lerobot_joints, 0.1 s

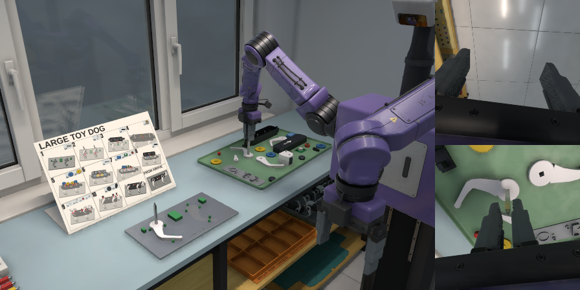R joints 153 38 -97 106 59 -57 -113, 11 -667 817, 0 0 -100, 1 100 0, 16. L joints 161 1 16 97 15 -77 39, 491 151 987, 0 0 -100, 0 100 0, 94. Torso joints 628. Base. Camera 1026 476 1461, -54 -73 -41, -80 60 -1
{"right_j1.pos": 153.3, "right_j2.pos": 38.3, "right_j3.pos": -97.2, "right_j4.pos": 105.7, "right_j5.pos": 58.7, "right_j6.pos": -56.7, "right_j7.pos": -113.0, "right_grip.pos": 17, "left_j1.pos": 161.4, "left_j2.pos": 1.0, "left_j3.pos": 15.9, "left_j4.pos": 97.2, "left_j5.pos": 15.2, "left_j6.pos": -77.0, "left_j7.pos": 39.2, "left_grip.pos": 100, "t1.pos": 628.0, "forward.pos": 0.0, "left.pos": 0.0, "turn_left.pos": 0.0}

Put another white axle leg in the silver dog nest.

{"right_j1.pos": 153.5, "right_j2.pos": 41.0, "right_j3.pos": -95.6, "right_j4.pos": 105.5, "right_j5.pos": 58.8, "right_j6.pos": -53.1, "right_j7.pos": -115.0, "right_grip.pos": 17, "left_j1.pos": 161.4, "left_j2.pos": 1.0, "left_j3.pos": 15.9, "left_j4.pos": 97.3, "left_j5.pos": 15.2, "left_j6.pos": -77.0, "left_j7.pos": 39.2, "left_grip.pos": 100, "t1.pos": 628.0, "forward.pos": 0.0, "left.pos": 0.0, "turn_left.pos": 0.0}
